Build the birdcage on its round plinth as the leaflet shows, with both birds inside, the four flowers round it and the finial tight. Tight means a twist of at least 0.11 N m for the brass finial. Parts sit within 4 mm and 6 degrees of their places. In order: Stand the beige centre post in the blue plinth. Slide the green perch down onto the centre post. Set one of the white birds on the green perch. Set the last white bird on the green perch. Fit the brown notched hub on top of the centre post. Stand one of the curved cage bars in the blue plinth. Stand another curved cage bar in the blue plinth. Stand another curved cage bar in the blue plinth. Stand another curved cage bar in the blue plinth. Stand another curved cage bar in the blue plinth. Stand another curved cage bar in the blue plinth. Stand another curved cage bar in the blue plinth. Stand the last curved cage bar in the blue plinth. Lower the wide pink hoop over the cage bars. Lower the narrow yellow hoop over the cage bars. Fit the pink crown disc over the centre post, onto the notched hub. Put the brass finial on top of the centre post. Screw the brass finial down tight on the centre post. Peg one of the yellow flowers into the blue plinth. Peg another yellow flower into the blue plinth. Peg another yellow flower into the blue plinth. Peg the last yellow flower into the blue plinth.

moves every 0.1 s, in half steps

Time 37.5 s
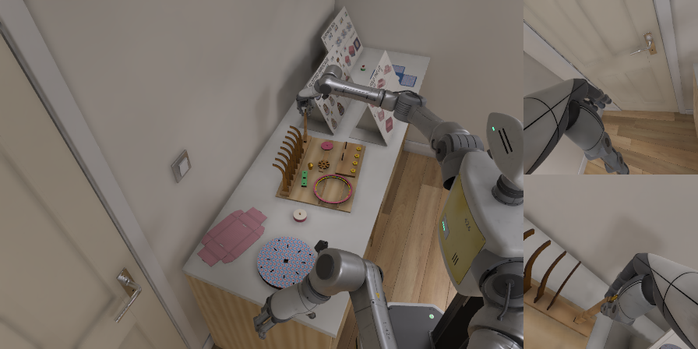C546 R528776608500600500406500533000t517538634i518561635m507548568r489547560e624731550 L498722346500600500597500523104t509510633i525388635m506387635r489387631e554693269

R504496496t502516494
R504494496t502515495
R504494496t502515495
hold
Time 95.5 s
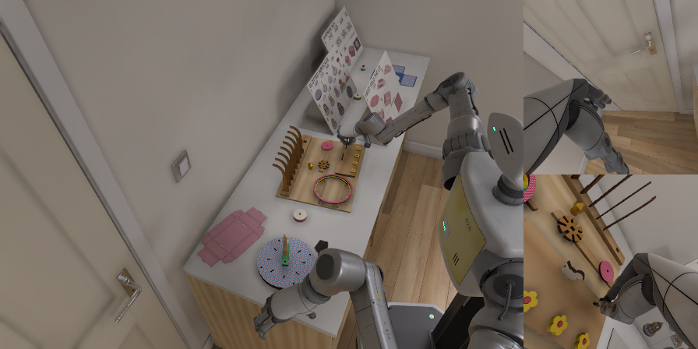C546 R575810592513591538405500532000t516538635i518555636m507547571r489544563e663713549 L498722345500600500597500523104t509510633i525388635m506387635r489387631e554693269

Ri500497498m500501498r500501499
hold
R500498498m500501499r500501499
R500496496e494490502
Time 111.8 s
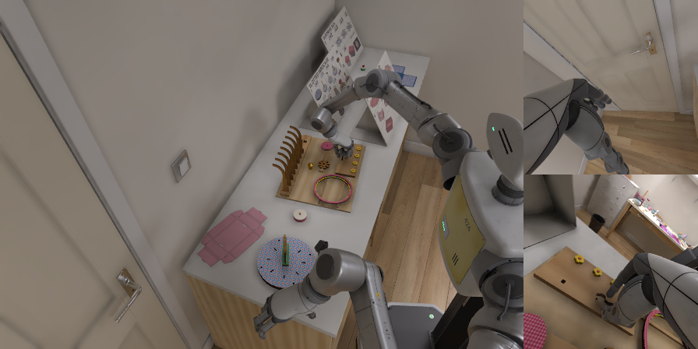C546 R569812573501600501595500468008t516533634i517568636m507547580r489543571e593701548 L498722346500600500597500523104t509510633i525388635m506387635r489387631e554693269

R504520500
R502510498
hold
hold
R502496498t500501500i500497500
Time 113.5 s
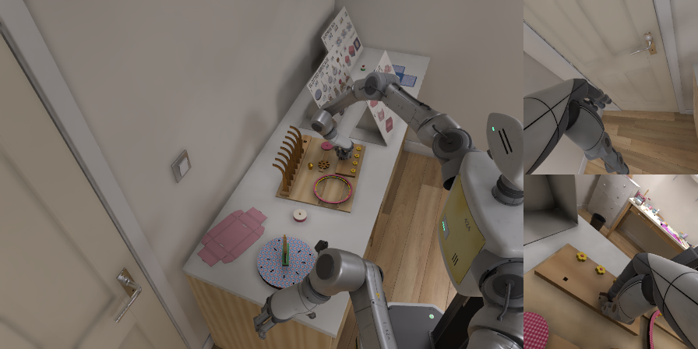C546 R569816573500600501595500468000t517539634i518557636m507548576r489543567e592704547 L498722346500600500597500523104t509510633i525388635m506387635r489387631e554693269

R502488498t501507498m500500497r500500497
R502478498
R500474498t501507498m500500497r500501497
R500476498
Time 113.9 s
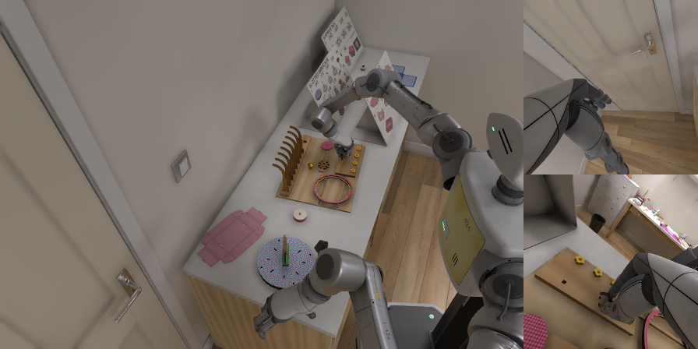C546 R569812573500600501595500468000t517539634i518557636m507548573r489544564e593701548 L498722346500600500597500523104t509510633i525388635m506387635r489387631e554693269

R502484498t501507498m500500497
Rt501507498r500501499
hold
hold
R495490486
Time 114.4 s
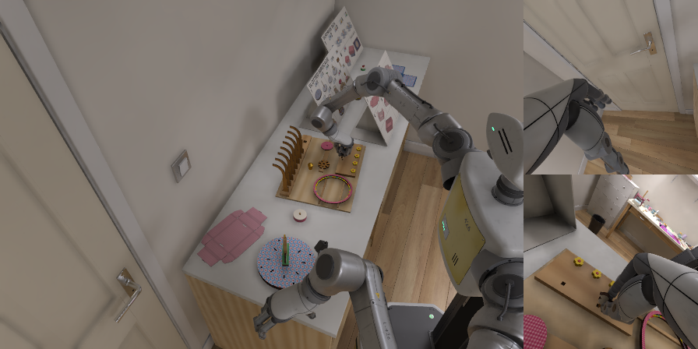C546 R569811573500600501595500468000t517539634i518557636m507548570r489545562e594700548 L498722346500600500597500523104t509510633i525388635m506387635r489387631e554693269

R488484475500502500500
R485484469500510498500
R483486467500518498500
R477486460500526500500
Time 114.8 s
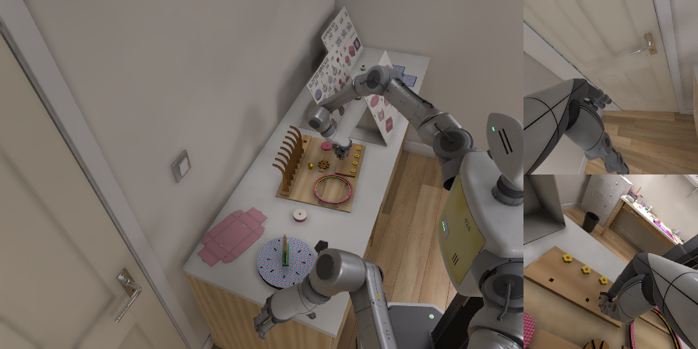C546 R565808567501600501592499462000t517539634i518557636m507548570r489545562e593698548 L498722345500600500597500523104t509510633i525388635m506387635r489387631e554693269

R474486454500532500500
R472486452498536500500
R472486450498538500500e492500497
R472486450500536500500e494494497
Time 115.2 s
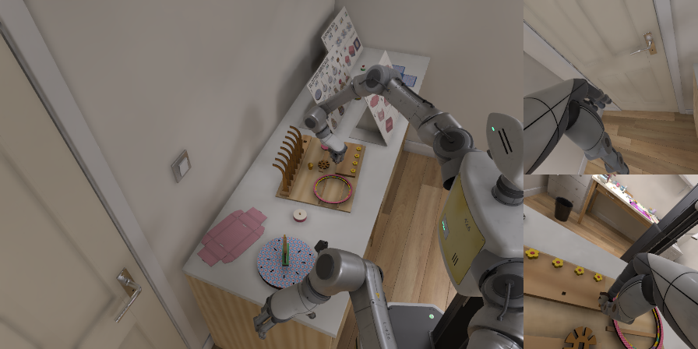C546 R559805557502600501579499439000t517539634i518557636m507548570r489545562e592697547 L498722346500600500597500523104t509510633i525388635m506387635r489387631e554693269

R472486448500536502500e494496498
R472488448498538502500
R472488450498538500500
R472488450498536500500
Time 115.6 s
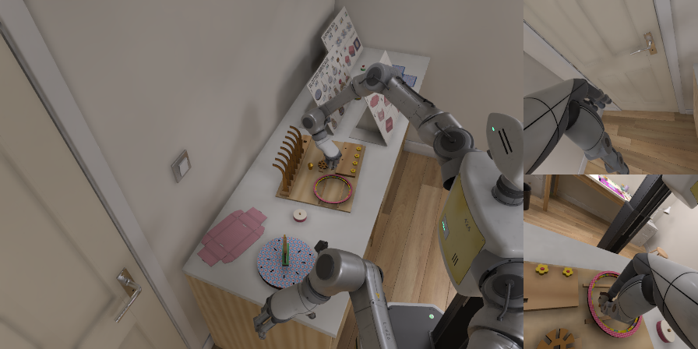C546 R552803546502600500559499419000t517539634i518557636m507548570r489545562e593696547 L498722345500600500597500523104t509510633i525388635m506387635r489387631e554693269

R470486450498536502500
R472486450498538502500
R472486450498538502500
R472488450498536502500
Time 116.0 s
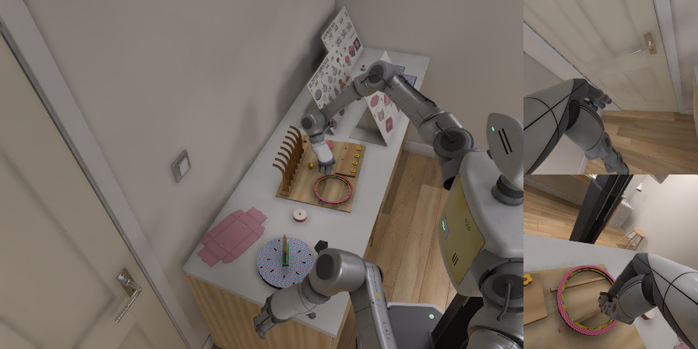C546 R545800535502600499534499406000t517539634i518557636m507548570r489545562e594694548 L498722345500600500597500523104t509510633i525388635m506387635r489387631e554693269

R472488448498536502500
R472488448500538500500
R472488450500538500500
R472486450498536502500
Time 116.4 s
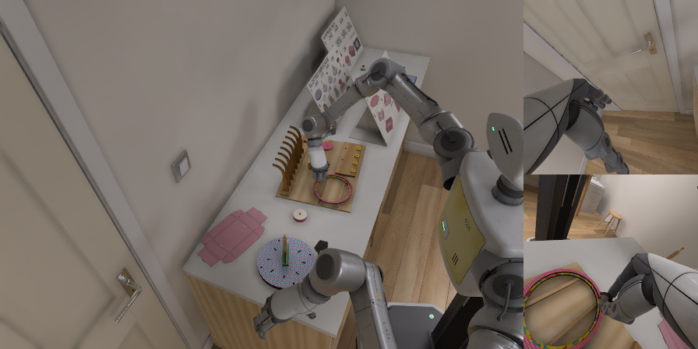C546 R539799526502600499510499401000t517539634i518557636m507548570r489545562e596692548 L498722345500600500597500523104t509510633i525388635m506387635r489387631e554693269

R472486450498536504500
R472488450498538502500e502492500
R472488450500538502500e498490498
R472488450500536502500e498492498
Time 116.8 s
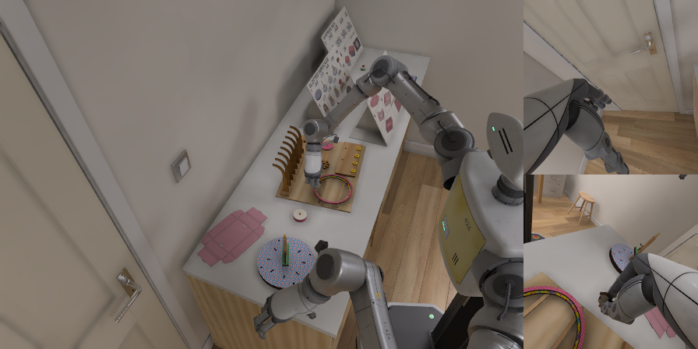C546 R532796515501600498482498402000t517539634i518557636m507548570r489545562e597690548 L498722345500600500597500523104t509510633i525388635m506387635r489387631e554693269

R472488448500536502500
R472490448500538502500
R472490450498538504500
R472490450498536504500
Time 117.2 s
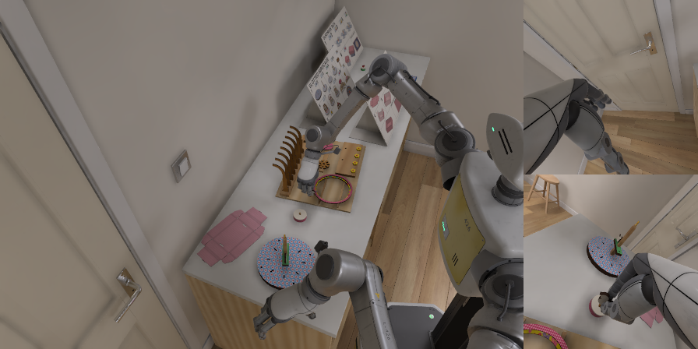C546 R524794502500600498452498412000t517539634i518557636m507548570r489545562e596689548 L498722345500600500597500523104t509510633i525388635m506387635r489387631e554693269

R474490448500536502500
R472490448500536502500
R472492448500536502500
R474492448500538502500
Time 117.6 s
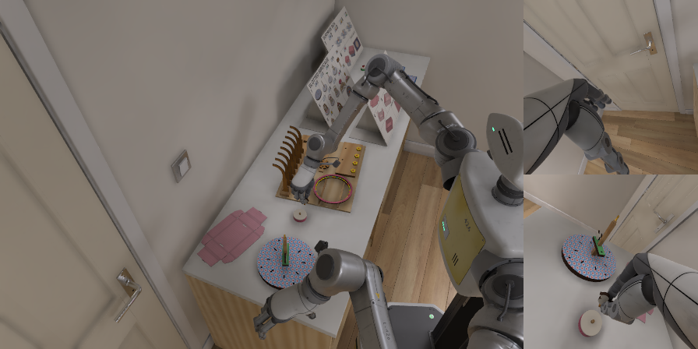C546 R519793493499600497433498426000t517539634i518557636m507548570r489545562e591687546 L498722345500600500597500523104t509510633i525388635m506387635r489387631e554693269

R474492448502538502500
R474494448502536502500
R473496446500536502500
R473496446500536502500
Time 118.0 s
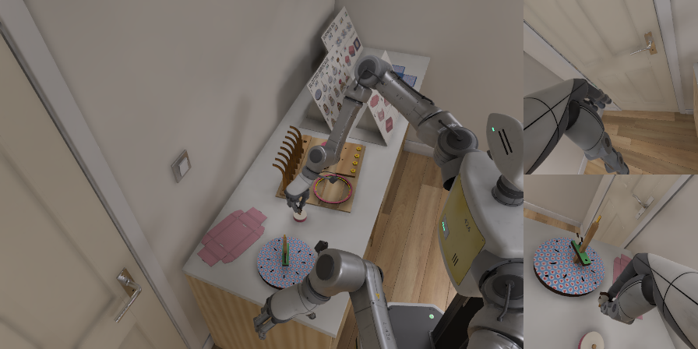C546 R511792480498600498413497451000t517539634i518557636m507548570r489545562e581685541 L498722345500600500597500523104t509510633i525388635m506387635r489387631e554693269

R476498448502536502500
R476500448502536502500
R475502446502536502500e445526466
R475502446502536502500
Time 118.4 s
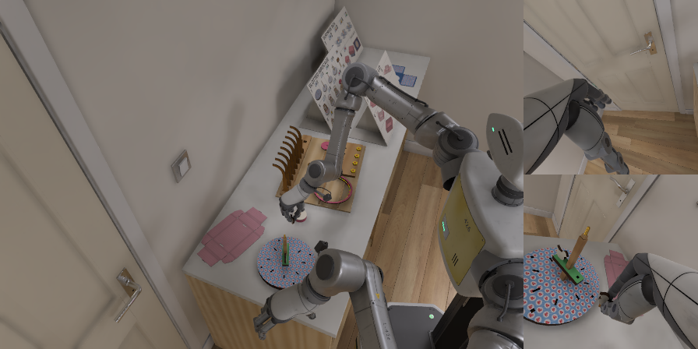C546 R505792468498600499403497477000t517539634i518557636m507548570r489545562e569687534 L498722345500600500597500523104t509510633i525388635m506387635r489387631e554693269

R480506447502536502500
R482508451502534502500
R486510455502528502500
R489516459502518502500
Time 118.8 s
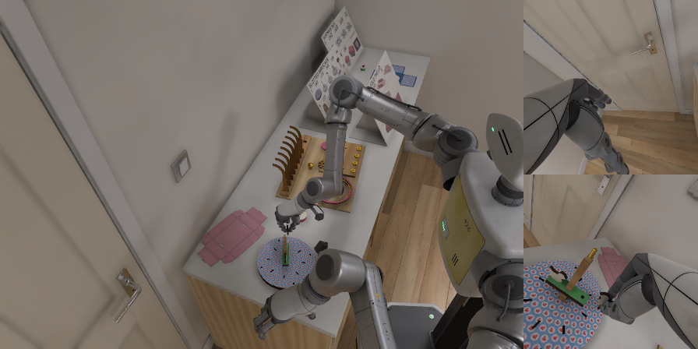C546 R501793459497600500400497500000t517539634i518557636m507548570r489545562e557692524 L498722345500600500597500523104t509510633i525388635m506387635r489387631e554693269

R491520461500510502500e460524457
R495520468
R500516476
R501508488
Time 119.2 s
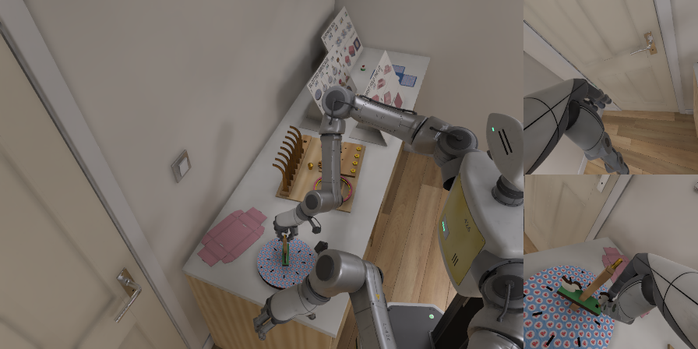C546 R499798451497600500400497507000t517539634i518557636m507548570r489545562e551697517 L498723345500600500597500523104t509510633i525388635m506387635r489387631e554692269

hold
R502498500
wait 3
R502500502
R502500504
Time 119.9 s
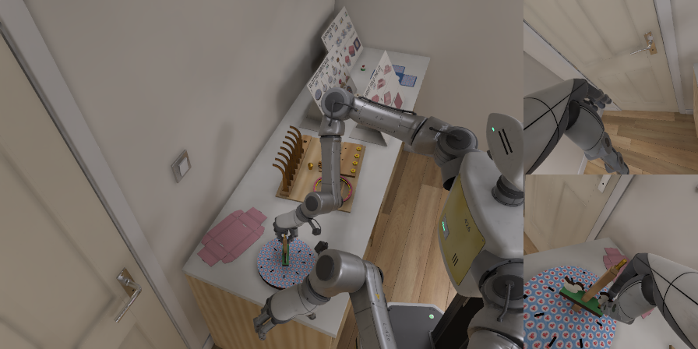C546 R499799450496600500400496506000t517539634i518557636m507548570r489545562e551698517 L498722345500600500597500523104t509510633i525388635m506387635r489387631e554692269

hold
hold
hold
R502498500502498502500
hold
